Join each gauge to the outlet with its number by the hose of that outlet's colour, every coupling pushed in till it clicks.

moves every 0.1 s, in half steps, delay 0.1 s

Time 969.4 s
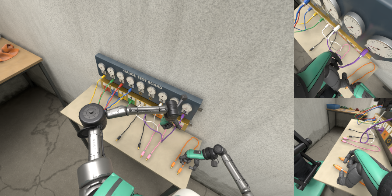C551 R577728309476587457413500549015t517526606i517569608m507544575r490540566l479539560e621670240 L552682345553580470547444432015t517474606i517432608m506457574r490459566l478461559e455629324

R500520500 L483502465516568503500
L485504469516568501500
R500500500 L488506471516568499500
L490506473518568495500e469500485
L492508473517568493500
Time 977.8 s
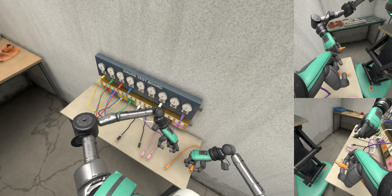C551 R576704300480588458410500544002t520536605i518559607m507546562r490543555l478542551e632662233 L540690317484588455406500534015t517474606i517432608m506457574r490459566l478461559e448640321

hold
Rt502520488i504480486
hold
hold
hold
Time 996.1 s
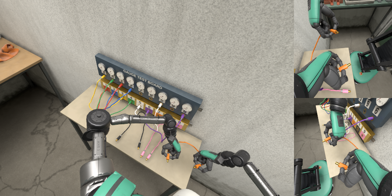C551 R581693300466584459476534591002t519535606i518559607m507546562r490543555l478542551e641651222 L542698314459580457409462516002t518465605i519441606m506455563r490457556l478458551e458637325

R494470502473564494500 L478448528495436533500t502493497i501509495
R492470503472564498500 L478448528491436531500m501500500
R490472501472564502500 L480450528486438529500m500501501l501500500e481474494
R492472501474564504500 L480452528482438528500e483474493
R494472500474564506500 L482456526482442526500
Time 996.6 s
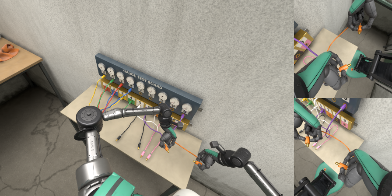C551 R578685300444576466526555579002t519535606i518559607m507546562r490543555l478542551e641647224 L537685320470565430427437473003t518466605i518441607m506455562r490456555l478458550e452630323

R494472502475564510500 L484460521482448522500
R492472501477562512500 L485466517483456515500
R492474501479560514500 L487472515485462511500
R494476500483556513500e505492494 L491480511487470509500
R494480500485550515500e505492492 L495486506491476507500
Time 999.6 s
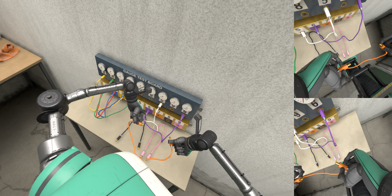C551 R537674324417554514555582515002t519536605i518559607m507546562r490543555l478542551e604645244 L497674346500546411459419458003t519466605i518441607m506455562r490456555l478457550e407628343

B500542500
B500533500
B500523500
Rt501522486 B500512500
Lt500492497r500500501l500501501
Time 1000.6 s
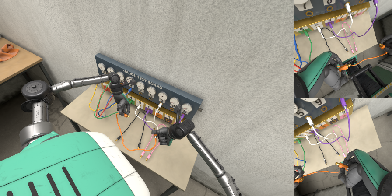C551 R522674333417553514555582515002t518536605i518559607m507546562r490543555l478542551e590645251 L481674355500546411459419458003t517466605i518441607m506455562r490456556l478458551e394628351

hold
hold
hold
R500498500
hold
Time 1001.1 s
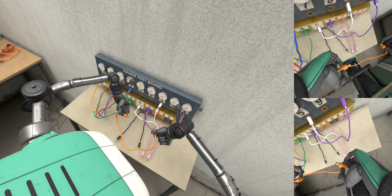C551 R522674333417553514555582515002t518536605i518559607m507546562r490543555l478542551e590645251 L481674355500546411459419458003t517466605i518441607m506455562r490456556l478458551e394628351

hold
hold
hold
hold
hold
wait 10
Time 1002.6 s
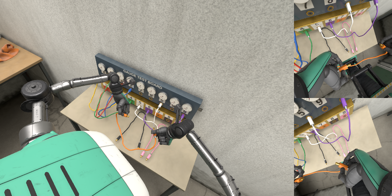C551 R522673333417553514555582515002t518536605i518559607m507546562r490543555l478542551e590645251 L481674355500546411459419458003t517466605i518441607m506455562r490456556l478458551e394628351

hold
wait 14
Lt503491497
hold
hold
hold
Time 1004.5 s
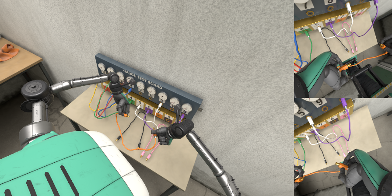C551 R522673333417553514555582515002t518536605i518559607m507546562r490543555l478542551e590645251 L481674355500546411459419458003t518466606i518441607m506455562r490456556l478458551e394628351

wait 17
Rt503523485
hold
hold
hold
hold
hold
hold
Lt501491496
hold
hold
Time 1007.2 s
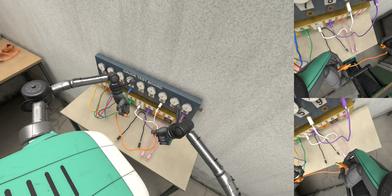C551 R522673333417553514555582515002t518536605i518559607m507546562r490543555l478542551e590645251 L481674355500546411459419458003t518466605i518441607m506455562r490456556l478458551e394628351

R501510510497512510500 L500500500500490500500
R502522520496526520500 L500500502500480500500
R500532530494538529500 L500498506500468500500
R499536536497542532500 L503498508502460500500
R497540540499542534500 L503498510502450500500
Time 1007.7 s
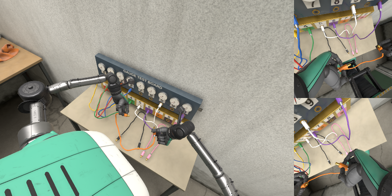C551 R522679340414538532541591501002t518536605i518559607m507546562r490543555l478542551e590651249 L482674356518546413469419450003t518466605i518440607m506455562r490456556l478458551e388629348

R497540542503540532500 L503498510500446498500
R494540547504538530500 L503498510500448498500
R492542549504536526500 L503498508500452500500
R488544551504534524500 L503498508500458500500
R488544553506530520500 L502498506500466500500
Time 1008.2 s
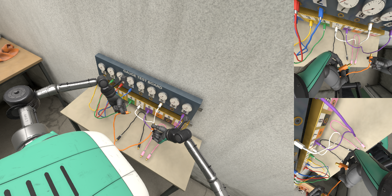C551 R521689353422516560516599495002t518536605i518559607m507546562r490543555l478542551e586660248 L484673359553546429493419442003t518466605i518440607m506455562r490456556l478458551e379629341

R488544553507526517500 L500500504500474500500
R492546553507524513500e476530522 L500500504500480500500
R496552548505520512500e476528522
R500558546503516508500e474528522 L500498500500496500500
R505564540502512506500e471530518
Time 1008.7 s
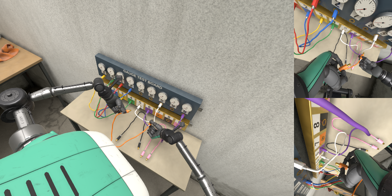C551 R520700366433504574504600498002t518536605i518559607m507546562r490543555l478542551e580669253 L485674360563546438501419441003t518466605i518440607m506455562r490456556l478458551e377629339

R509564531502508504500e473526516
R514562525
R516554523
R516542521
R513530515 L500500500
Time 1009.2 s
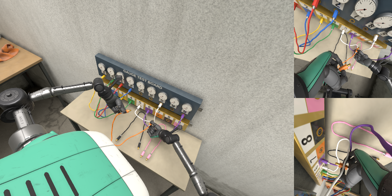C551 R523716374436502577501600499002t518536605i518559607m507546562r490543555l478542551e574674257 L485673360564546438501419441003t518466605i518440607m506455562r490456556l478458551e377629339

R509516509
hold
hold
hold
hold
hold
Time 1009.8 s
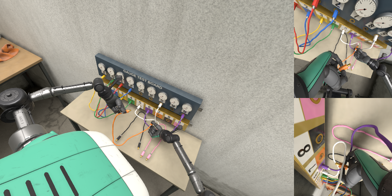C551 R525718375436502577502600499002t518536605i518559607m507546562r490543555l478542551e573675258 L485674360563546438501419441003t518466605i518440607m506455562r490456556l478458551e377629339

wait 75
R500500500
hold
hold
R511500517496500502500
R523500534492498503500
R526498542490498503500
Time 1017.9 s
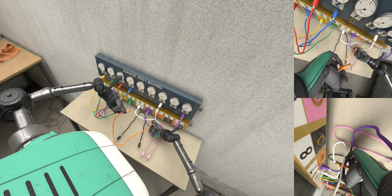C551 R527718378436503577500600496002t518536605i518559607m507546562r490543555l478542551e571675261 L485673360563546438501419441003t518466605i518440607m506455562r490456556l478458551e377629339

R523498538492498503500
R519498531494498502500
R514498525
R509498515
R507498511
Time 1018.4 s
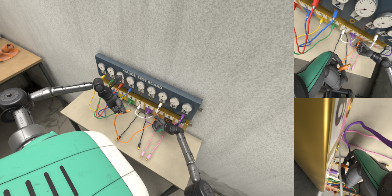C551 R531718385435505576499600492002t518536605i518559607m507546562r490543555l478542551e567673268 L485673360563546438501419441003t518466605i518440607m506455562r490456556l478458551e377629339

R505498510
R505500508
R505500508
R505498508
hold
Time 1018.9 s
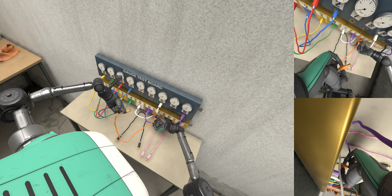C551 R532718387435505576499600492002t518536606i518559607m507546562r490543555l478542551e566673269 L485673360563546438501419441003t518466605i518440607m506455562r490456556l478458551e377629339

hold
hold
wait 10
R502500504
R504500506
R504500506
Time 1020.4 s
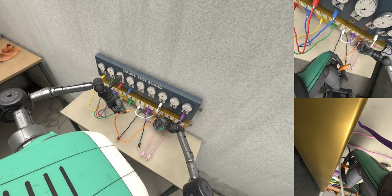C551 R532718387435505576499600492002t518536606i518559607m507546562r490543555l478542551e566673270 L485673360564546438501419441003t518466605i518440607m506455562r490456556l478458551e377629339

hold
hold
hold
hold
R502500504
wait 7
R498500496
R493500487
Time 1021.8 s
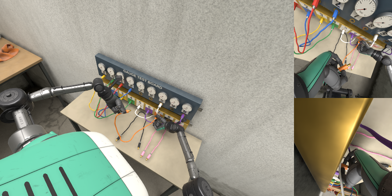C551 R532718387435505576499600492002t518536606i518559607m507546562r490543555l478542551e566673270 L485673360564546438501419441003t518466605i518440607m506455562r490456556l478458551e377629339

R486500475
R483500469e522502474
R486500477e515500483
Re505500494
R498500498
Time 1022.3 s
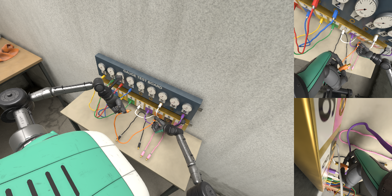C551 R530718382435505576499600492002t518536606i518559607m507546562r490543555l478542551e570673265 L485673360563546438501419441003t518466605i518440607m506455562r490456556l478458551e377629339

hold
hold
Lt501491495i502508496
hold
hold
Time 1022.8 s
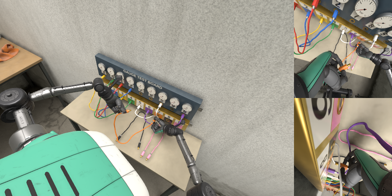C551 R529718382435505576499600492002t518536606i518559607m507546562r490543555l478542551e570673265 L485674360563546438501419441003t518465605i519440607m506455562r490456556l478458551e377629339

hold
hold
hold
hold
hold
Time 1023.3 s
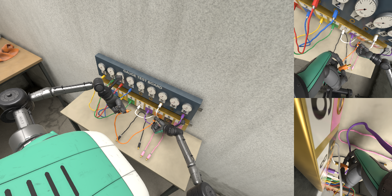C551 R529718382435505576499600492002t518536606i518559607m507546562r490543555l478542551e570673265 L485674360563546438501419441002t517465604i519440607m506455562r490456556l478458551e377629339

hold
hold
hold
Lt502492498i501509495
hold
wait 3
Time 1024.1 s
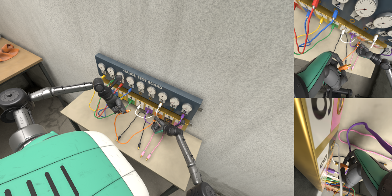C551 R529718382435505576499600492002t518536606i518559607m507546562r490543555l478542551e570673265 L485674360563546438501419441003t517465605i519440607m506455562r490456556l478458551e377629339

hold
hold
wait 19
R507498507504500498500
R511498513506498498500
R511498517504498498500
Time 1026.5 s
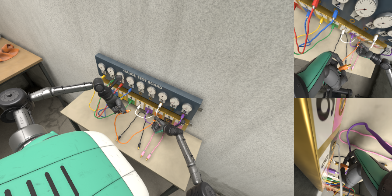C551 R531718383435504576500600494002t518536606i518559607m507546562r490543555l478542551e569673266 L485673360563546438501419441003t517465605i519440607m506455562r490456556l478458551e377629339

R507500513
R505500510
R505500508 Lt503489496i501511494
R505498508
R505498508
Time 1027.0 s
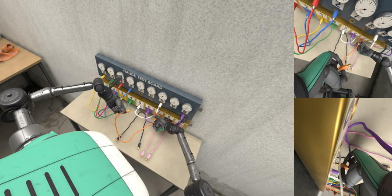C551 R532718386434504575500600495002t518536606i518559607m507546562r490543555l478542551e568673268 L485673360563546438501419441003t518465606i518440607m506455562r490456556l478458551e377629339

R504500506
R504500506
hold
hold
hold
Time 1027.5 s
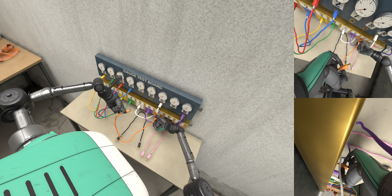C551 R532718387434504575500600494002t518536606i518559607m507546562r490543555l478542551e567673269 L485673360564546438501419441003t518465606i518440607m506455562r490456556l478458551e377629339

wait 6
R506498505t504529477i507472478r499500500
R511496509t504531475i507471476
R513496513
R515494515
R515494517
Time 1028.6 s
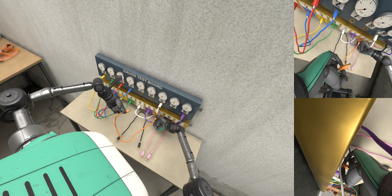C551 R533718388434505575500600494001t516538605i518561607m507546562r489543555l478542551e566673270 L485673360564546438501419441003t518465606i518440607m506455562r490456556l478458551e377629339

R516492519
R513492517
R514490519
R516490521t509527478i508468475
R516488525
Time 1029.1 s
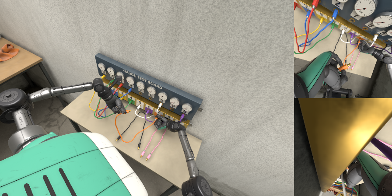C551 R534717389434505575500600494000t513539604i518562607m507546562r489543555l478542551e565672272 L485673359563546438501419441003t518465606i518440607m506455562r490456556l478458551e377629339

R516488525
hold
hold
hold
hold
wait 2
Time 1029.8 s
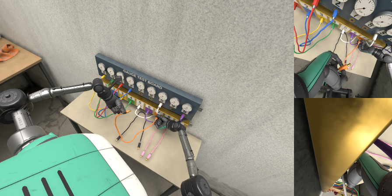C551 R535717390434505575500600493000t511540604i518562607m507546562r489543555l478542551e564672273 L485673359564546438501419441003t518465606i518440607m506455562r490456556l478458551e377629339

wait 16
Lt501490495
hold
hold
hold
hold
hold
hold
hold
hold
hold
hold
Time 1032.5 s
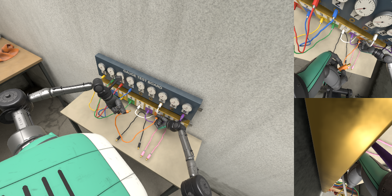C551 R535717390434505575500600493000t511540603i518562607m507546562r489543555l478542551e564672273 L485673359564546438501419441002t518465605i518440607m506455562r490456556l478458551e377629339

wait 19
R514488525
R512488527
R512488529
R512488529
R512488529
hold
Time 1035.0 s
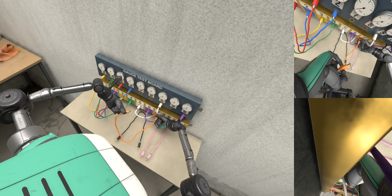C551 R535717390434505575500600493000t510540603i518562607m507546562r489543556l478542551e564672274 L485673359563546438501419441002t518465605i518440607m506455562r490456556l478458551e377629339

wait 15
R510486527
hold
R510484527
R510482527
hold
R510482527
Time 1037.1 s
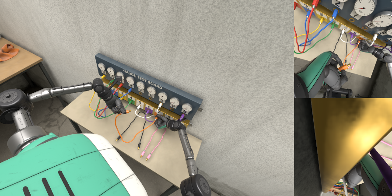C551 R535717390435506575500600493000t510541603i518563607m507546562r489543556l478542551e564672274 L485673359563546438501419441002t518465605i518440607m506455562r490456556l478458551e377630339

hold
hold
hold
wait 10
Lt501490496i502512493
hold
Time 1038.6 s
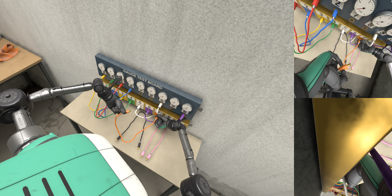C551 R535717390434505575500600493000t510541603i518563607m507546563r489543556l478542551e564671274 L485673359563546438501419441002t518465605i518440607m506455562r490456556l478458551e377629339

hold
hold
hold
hold
hold
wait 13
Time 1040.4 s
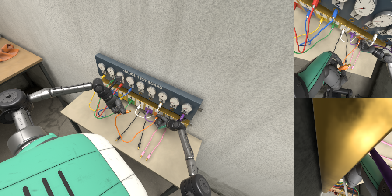C551 R535717390434505575500600493000t510541603i518563607m507546563r489543556l478542551e564671274 L485673359563546438501419441002t517465606i518440607m506455562r490456556l478458551e377629339

hold
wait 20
R507492517508502497500t512523483i508469478m500499501r500500501
R503498508510504495500t510510494i504481490m500500503r500500503l501498502
R500504500510504495500t507494503i501498499m500497507r501498508l500499504
R496506494510504495500t505487504i499506501m499498510r500498505l501499505
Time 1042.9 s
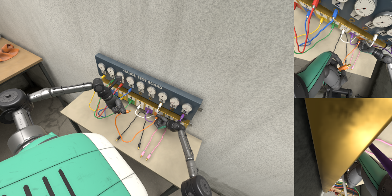C551 R535717390436504577502600496000t512538603i518562607m507545565r490542558l478540552e566673271 L485673360564546438501419441002t517465606i518440607m506455562r490456556l478458551e377629339

R495506492t505486503i499507500r500499503l500499504e511502485
R493504491t504488502i499507500m500501506r500500502l500500502
R493500493t503493500i499505500m500501505l500500502
R491500491t502497500m500501505r500500502
R489498487t501500499r500500502l500500502
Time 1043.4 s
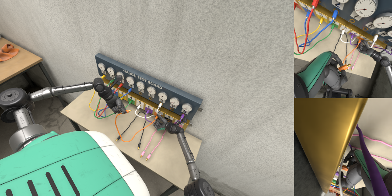C551 R534718388437503578503600499020t518521607i517570608m506543574r490541564l478540558e568673268 L485674360563546438501419441002t517465606i518440607m506455562r490456556l478458551e377629339

R486498481t500501500
R486500475t500502500i500499500m500501500r500499501l501500501
R486500475t499502500m500500499l501499501
R491500483t499502500i500498500m500500498
Rt499502500
